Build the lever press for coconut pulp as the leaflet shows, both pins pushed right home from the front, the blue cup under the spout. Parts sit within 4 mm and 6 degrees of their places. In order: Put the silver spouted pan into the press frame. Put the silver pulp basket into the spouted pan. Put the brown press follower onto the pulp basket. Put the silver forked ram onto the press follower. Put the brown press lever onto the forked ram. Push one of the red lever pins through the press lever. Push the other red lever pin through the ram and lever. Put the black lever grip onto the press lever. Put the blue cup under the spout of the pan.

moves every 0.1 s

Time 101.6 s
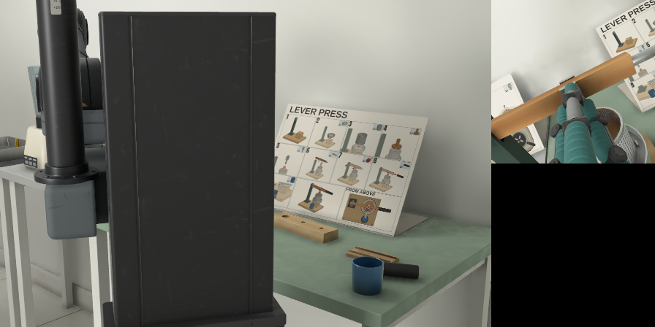C512 R449556649566501575572474436021e409504566

R503500503
hold
hold
R500500500500500500514
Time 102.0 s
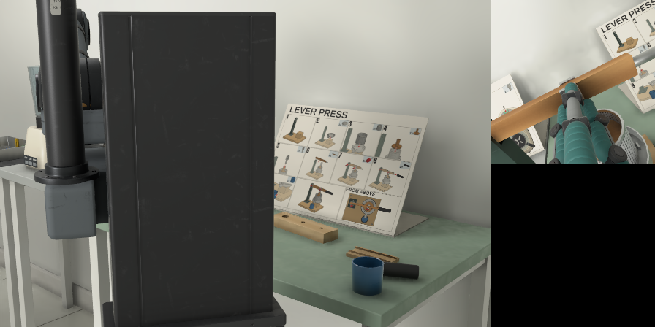C512 R450556649566501575573474436021e410504567

hold
hold
hold
hold
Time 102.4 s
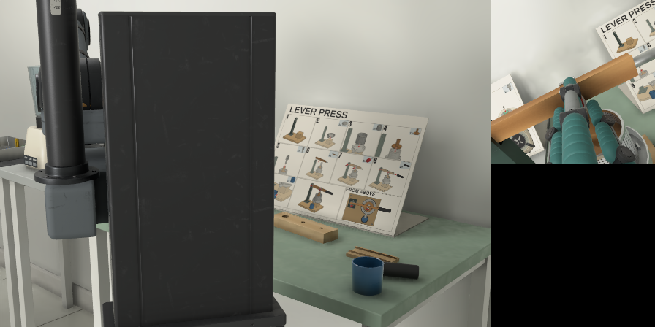C512 R450556649566501575573475436035e410504567

hold
R491499490
R483496482499500501500
R486481486494500504500
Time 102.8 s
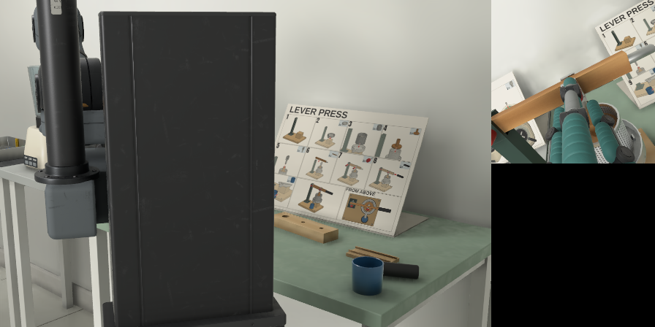C512 R445554644566504575573474437035e407502564

R497466496488500506500
R507460504485500508500
R510462509484500509500
R512470515484499509500
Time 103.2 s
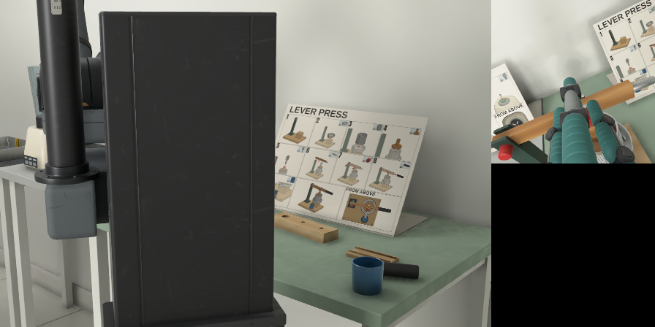C512 R448538647564528572577469444035e413479554

R514479519485499508500
R515485519490499506500
R513489515495499503500
R507493507
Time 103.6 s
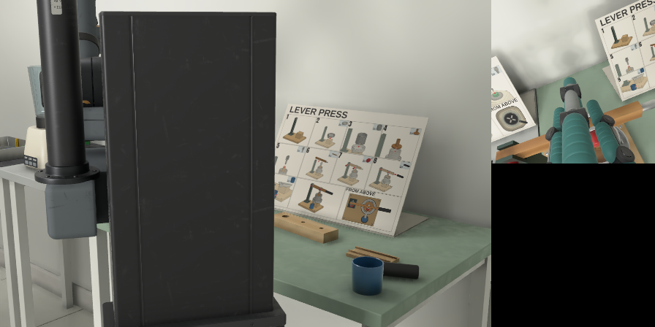C512 R454532654561541568579467449035e420471555

hold
hold
hold
R501501500500500501500
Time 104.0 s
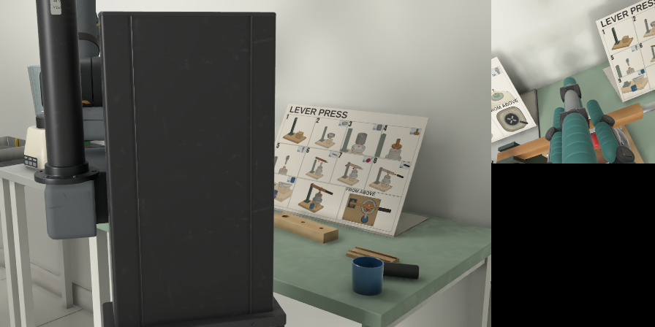C512 R454532654561541568580467449035e421471555

R500500500
R501500501 B501500499
R500500501 B502500495
B503502488
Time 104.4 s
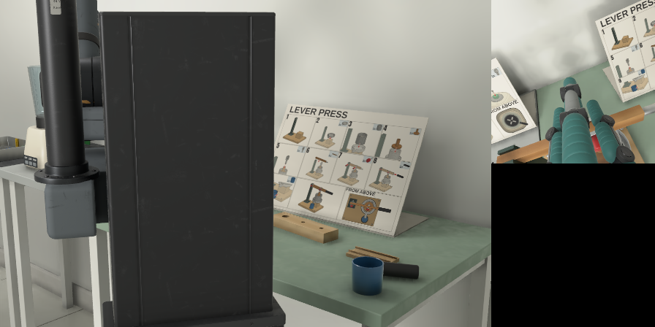C512 R455532655561542567579468448035e421471556

R500500500 B504503482
B506504476
B507505470
B509507464
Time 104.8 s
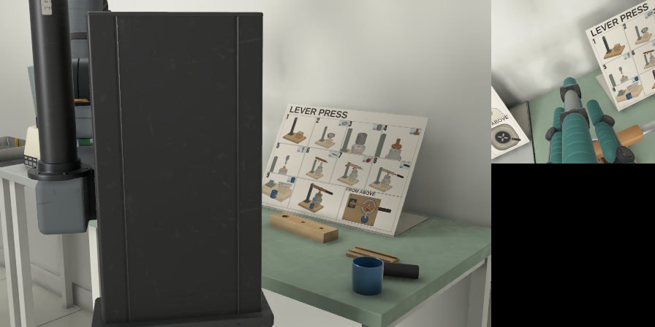C512 R466532658566542562575468442035e423470561

B510508459
B512510453
B513512448
B514514443
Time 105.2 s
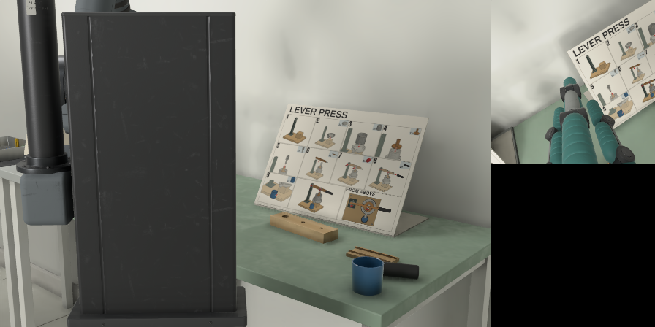C512 R484532661575542552566468432035e428470572

B515516439
B516518435
B517521431
B517524428
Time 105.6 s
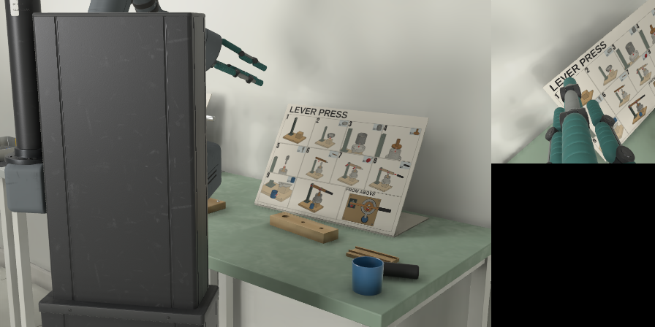C512 R509532662583542536550468420035e436470585

B517526425
B516528422
B514531420
B513533418
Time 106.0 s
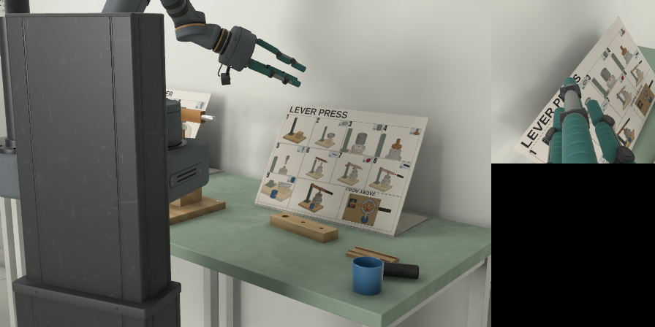C512 R533532654590542515530468410035e444470597

B513534416
B510536415
B507537416
B505537416
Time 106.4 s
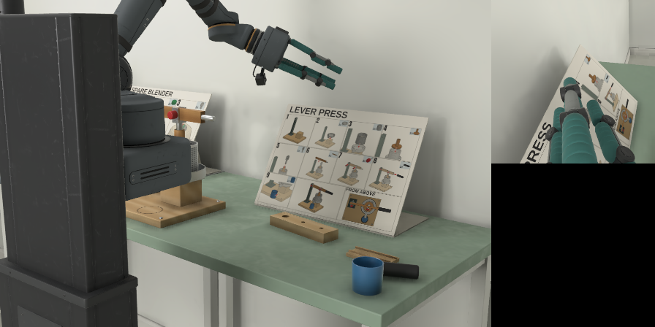C512 R554532639590542491506468405035e453470607

B503537416
B501536417
B498535418
B495533420
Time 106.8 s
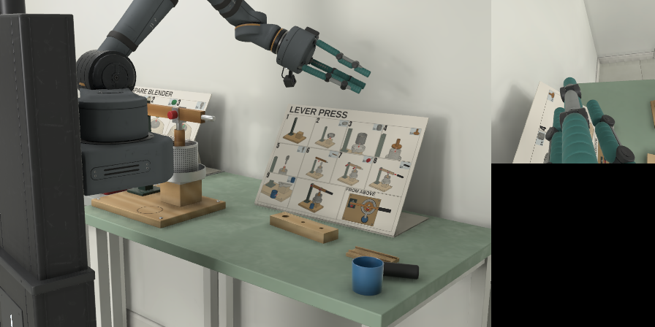C512 R566532616585542469482468407035e461470610

B494532422
B493530425
B491527428
B491524432
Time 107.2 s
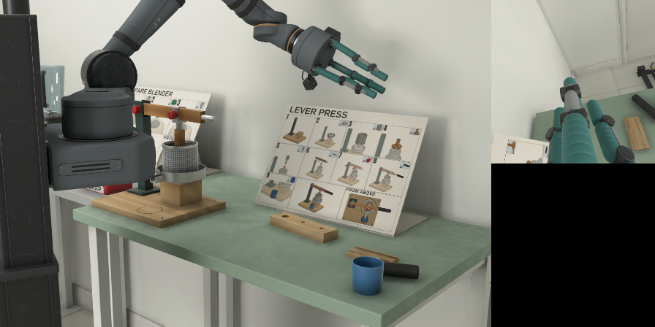C512 R570532590576542451462468413035e467470609

B491522436
B490519440
B490517445
B491515450
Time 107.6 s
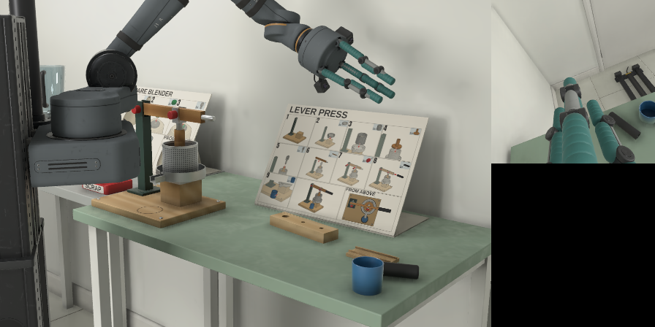C512 R569532568566542438447468422035e471470604

B492512454
B493510459
B493508465
B494506472
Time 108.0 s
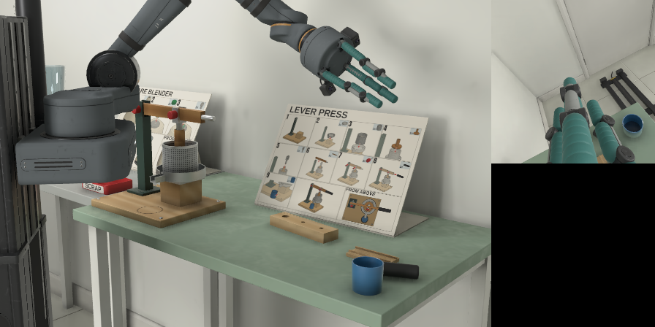C512 R565532552558542430438468428035e472470599

B496505478
B497504483
B498502489
hold
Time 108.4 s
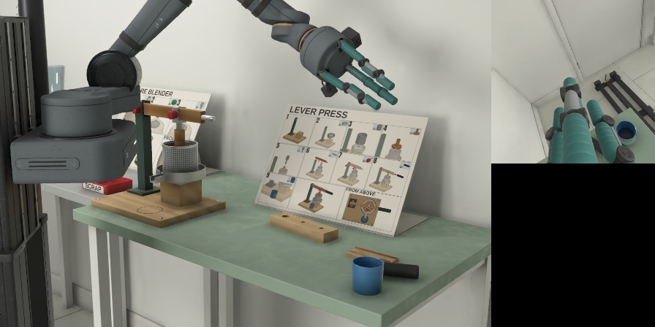C512 R564532546555542428435468431035e473470597

hold
hold
hold
hold
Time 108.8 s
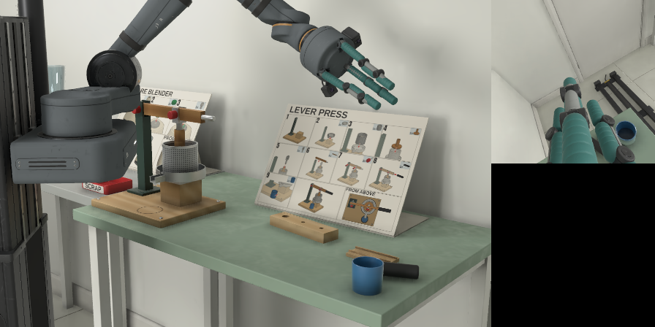C512 R564532546555542428435468431035e473470597

hold
R501513498502500503520
R503526497505500506500
R504531496509499509500
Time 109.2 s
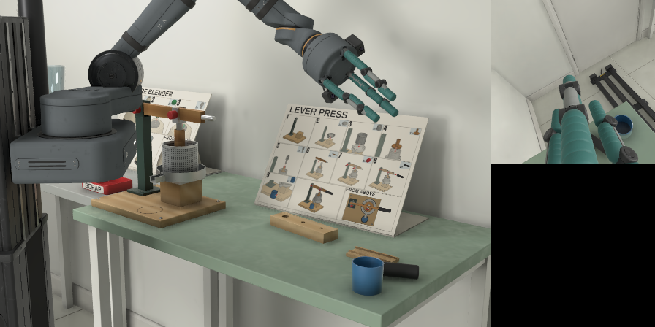C512 R565539545552549430437467430045e476472596

R503529496512498511500
R502526496513498513500
R502526497513497513500
R503527497514497513500
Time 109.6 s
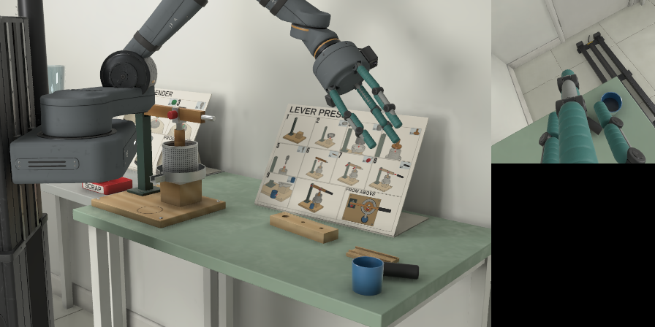C512 R565551544543570442445469422055e482471589

R503528497514497513500
R503528497514496513500
R502530497514496513500
R502531497515496512500
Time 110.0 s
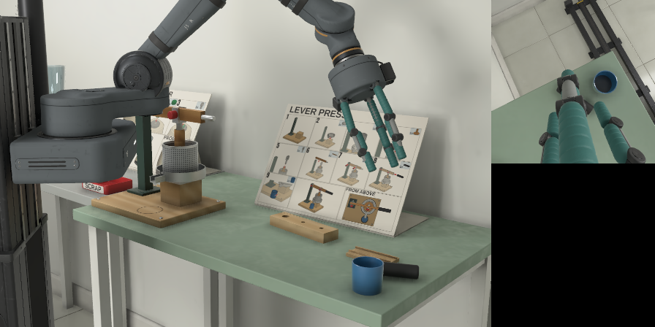C512 R567564543529587460455475414055e492472579

R502533496515496512500
R502535496515495512500
R503537496514495512500
R503539496514494512500
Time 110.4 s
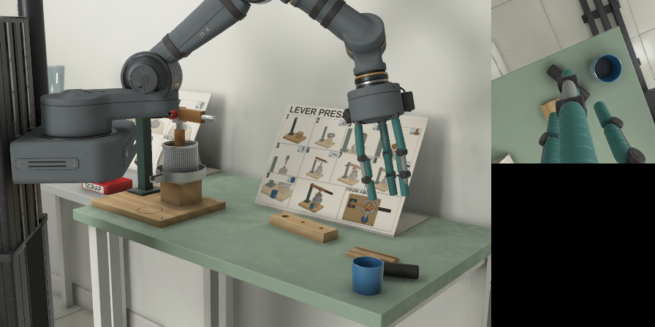C512 R568579541514597480464486408055e505479566

R502542496515494511500
R503545495514494510500
R503546495512494508500
R502540497508496505500
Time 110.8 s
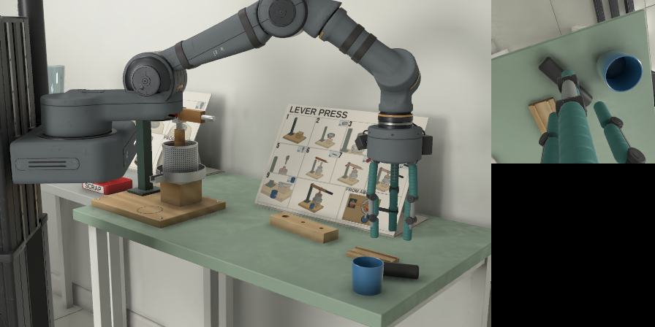C512 R570598539500600498473498404055e518495552

R501530498
R500515500
R500504499
R500500499
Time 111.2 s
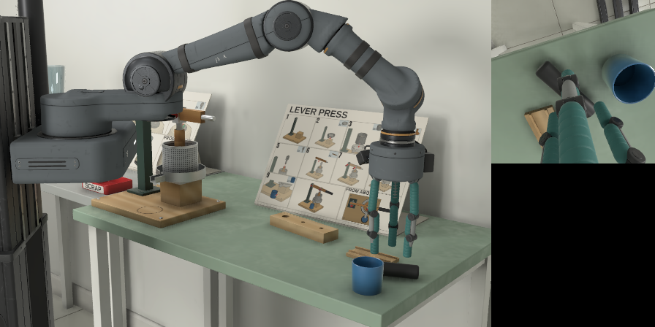C512 R570604539499600500474499403055e521501550

hold
R500502500
R499509501
R499517502501499500500
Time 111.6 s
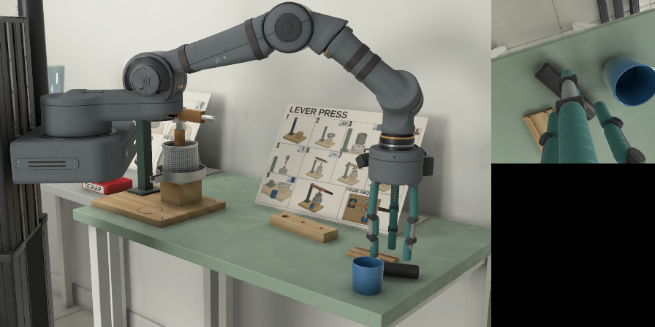C512 R570606539500600500474500403055e521502550

R499520501
R500518500
R500516500
R500514500
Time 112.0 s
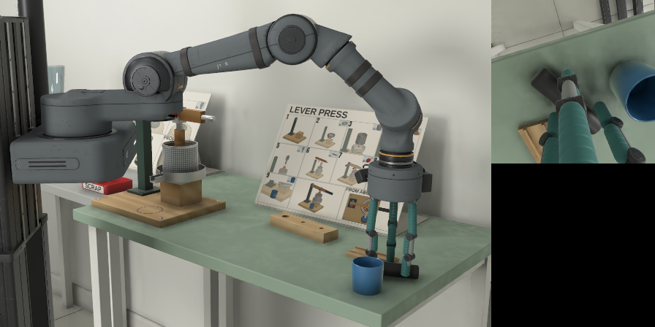C512 R570614539499600500475500403055e522507549

R500509500
hold
hold
R500499500500500500477
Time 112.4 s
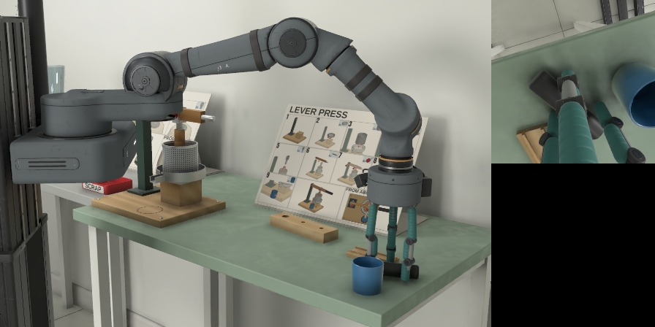C512 R570616539500600500475500403055e523508549

R500500500
hold
hold
hold
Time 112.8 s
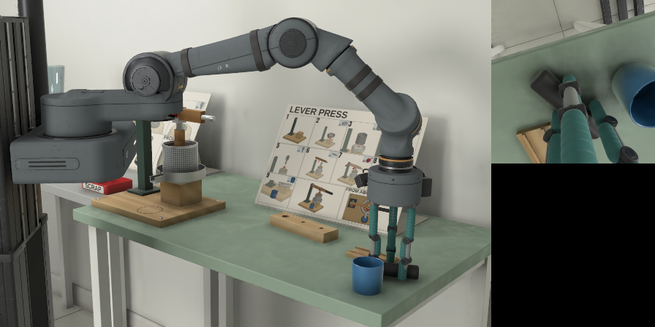C512 R570616539499600500475500403041e523508549

hold
hold
hold
R497489502
R494477506
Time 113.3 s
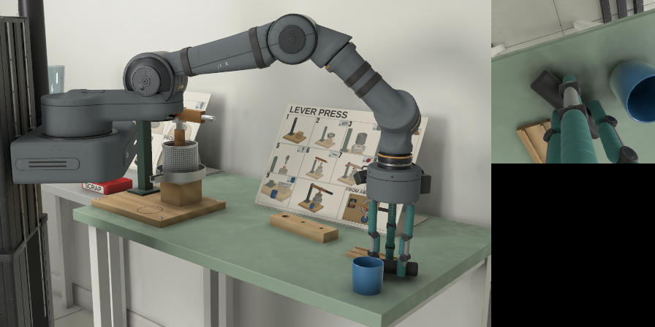C512 R569613540500600500475500403041e522507549

R486470516500501500500
R477470525500503501500
R473472530500504501500
R471473532500505501500
